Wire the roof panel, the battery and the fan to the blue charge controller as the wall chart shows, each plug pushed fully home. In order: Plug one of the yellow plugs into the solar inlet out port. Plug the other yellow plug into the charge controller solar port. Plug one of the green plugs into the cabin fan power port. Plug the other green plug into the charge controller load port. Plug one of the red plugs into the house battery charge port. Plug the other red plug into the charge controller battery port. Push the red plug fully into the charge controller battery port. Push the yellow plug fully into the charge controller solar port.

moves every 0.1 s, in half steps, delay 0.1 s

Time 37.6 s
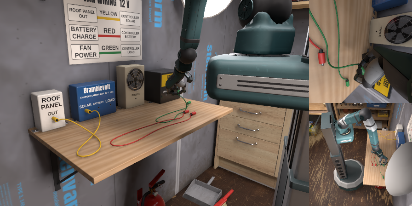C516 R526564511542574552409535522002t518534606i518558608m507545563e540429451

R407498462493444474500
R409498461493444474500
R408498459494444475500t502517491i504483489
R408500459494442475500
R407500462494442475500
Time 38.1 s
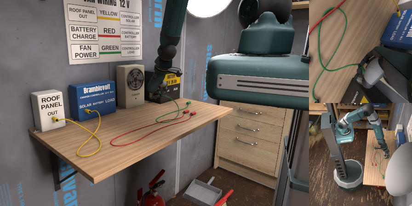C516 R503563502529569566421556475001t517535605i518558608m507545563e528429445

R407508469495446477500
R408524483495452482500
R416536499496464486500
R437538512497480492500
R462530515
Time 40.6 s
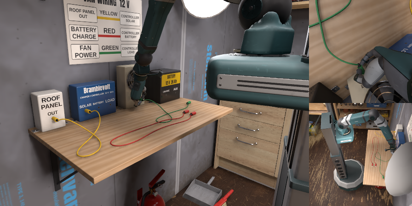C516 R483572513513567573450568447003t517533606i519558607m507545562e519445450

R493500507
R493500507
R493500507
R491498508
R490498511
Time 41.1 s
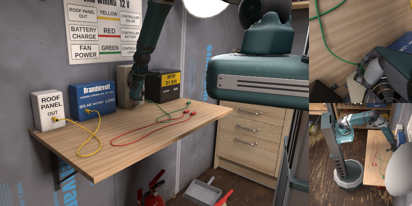C516 R482573515513567573450568447002t518534606i518557608m507545563e519446451

R487498513t500510495i502491495
R487498513t499512494i502489494
R489498512t499514492i503487492
R487496513t499515492i503486491
R486496516t499516491i504484490
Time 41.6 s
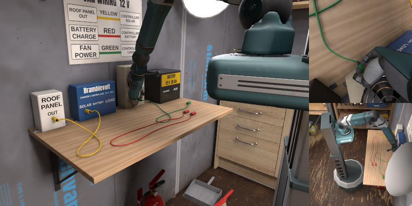C516 R481573516513567573450568447002t521534605i518557607m507545563e518448451

Rt498517491
hold
Rt498516492
hold
hold
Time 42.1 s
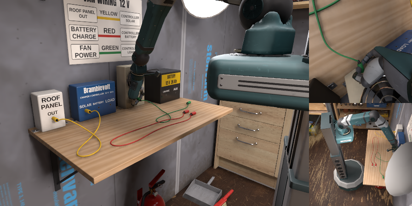C516 R480573516513567573450568446001t522535604i519557607m507545563e518448451

R497496507
R506496498
R517494486500502500500
R526492474
R519478467t499513494i503486492m500500499
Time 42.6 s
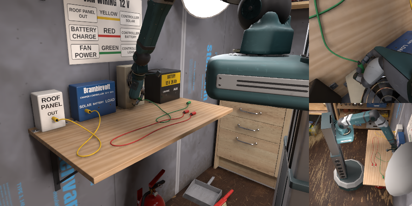C516 R482572514513567573449568447001t520535605i518558607m507545563e519446451

R503460467t499509496i502490494m500501499
R488450470498498501500t499507497i502491495
R484448472t500507497i502492496
R486452474497498499500
R486458478m500499501
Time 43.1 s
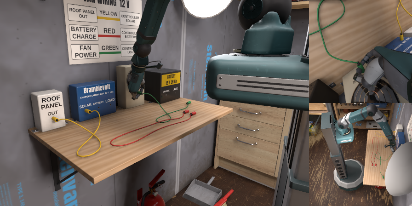C516 R481560506511567573450567446003t519534606i519558608m507546562e521434444

R489468483
R492476488
R496488493500500500500
hold
hold
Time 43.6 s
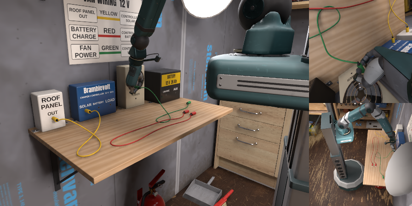C516 R479555503511568573450567445002t519534606i519558608m507545563e521430440

hold
hold
R502502499500510504500t501508496
R505506497500522512500
R507510493500536519500
R509514492501546523500
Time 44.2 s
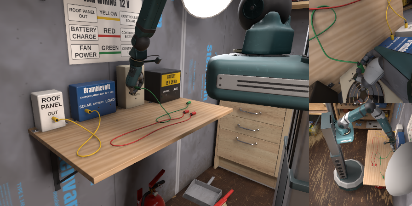C516 R480556503515568571441564451002t520534606i519558608m507545563e521430441

R511516491498550527500t502509496i501491495
R511516491498552530500t502511495i501489494
R511516491497554533500t502513493i502488493
R511516491495554534500t501515492i502486492
R512516490495552534500t501516491i501484490
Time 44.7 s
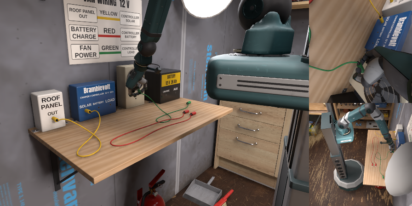C516 R483560500527576560411544484001t521534605i524557608m507545563e522430441

R513516491494550535500t502517490i497482487
R512516490495550537500t503516491i501482488
R512520490493548538500i503483489
R512534490493546538500t502516493
R512550492492542536500
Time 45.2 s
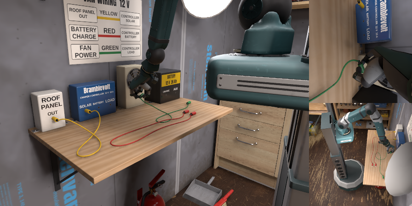C516 R487566497523588542405511529000t522536604i518558608m507545563e523433445

R508564495496530527500
R503568498497514514500t500514494i503485491
R502556499500504504500t500510496i502488493m500501499
R500540500t500505498i502492495
R500520500i502492496
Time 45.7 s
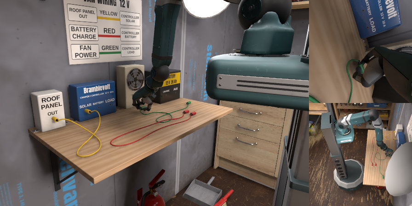C516 R488581496517591537409500542001t522535605i518558608m507546562e519446451

R499506498500500500500
Rm500499501
Ri501492495
hold
hold
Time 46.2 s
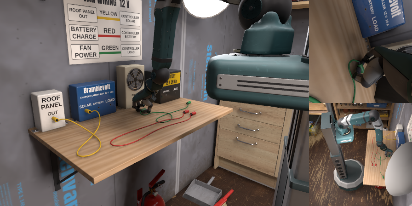C516 R488582496517591537409500542002t522535605i519558608m507545563e519446451

Rt500504499i501495498
Rt500501500i500499500
Rt500498500i500502500
Rt500496501i500504500
Rt499492501i500509499m500500502
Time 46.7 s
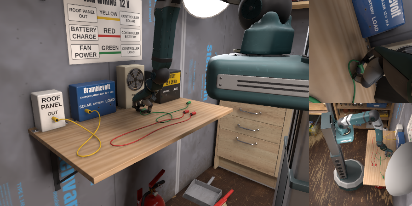C516 R488582496517591537409500542004t522533605i519560609m507545563e519446451

Rt497492501i499509499m500499506
Rt496496500i499505499m500498507
Rt497500500i499501500m500499507
Rt498501500m500500506
hold
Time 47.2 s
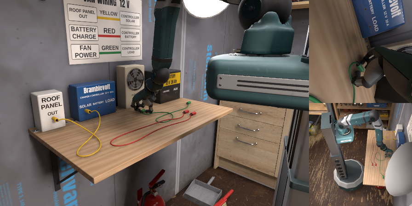C516 R488582496517591537409500542014t518526606i518568608m507543571e519446451

hold
hold
R502494499
R501482494m500500501
R502468489
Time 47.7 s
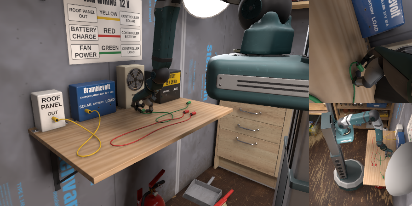C516 R488581495517591537409500542014t518526606i517567608m507543574e519446451

R503456486500498500500
R502456485
R501462487
R502474492
hold
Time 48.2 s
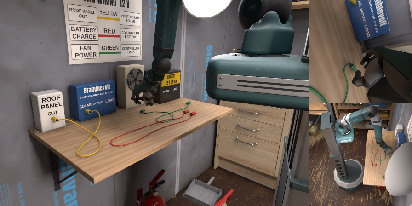C516 R488571492516592537409500541014t518527606i517567608m507543574e522436446

hold
hold
hold
R498510504504498500500
R495522508508496502500
R490532511511496502500
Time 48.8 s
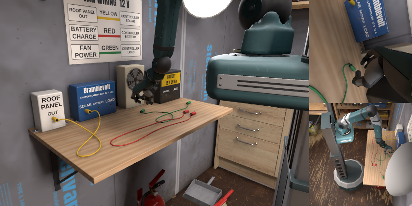C516 R488572492516591538408499540014t518527606i517567608m507543574e521438447

R490536514511494502500
R494536509508496502500
R496532505506498501500
R498526501
R498520501
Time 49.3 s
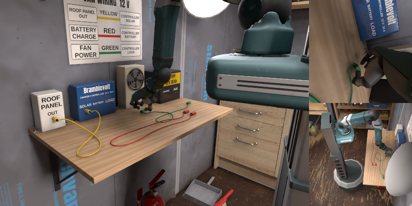C516 R486580495513588545407495537014t518527606i517567608m507543574e518446450

R500510500
hold
hold
R502502503t500505500i500495500
R503504508
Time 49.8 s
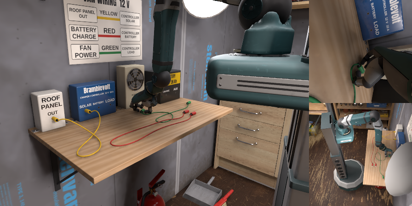C516 R486582495513588545407495537013t518527606i517567608m507543574e517448451

R503504508i500495500
Ri501495500
Ri500495500
Rt501502501i501495500
Rt501503500i501495500
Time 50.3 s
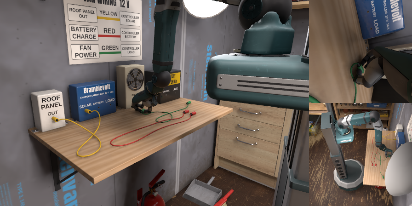C516 R487582496514588545407495537005t517532606i518560608m507543574e518449452

R500504500500500500500t500499500i500499500
R500502500t501506497i501493496m500500498
R500496500t502513493i503487492m500500497
R500476500t503519490i504483489m500500497
R500452500t502514493i503487492m500500497
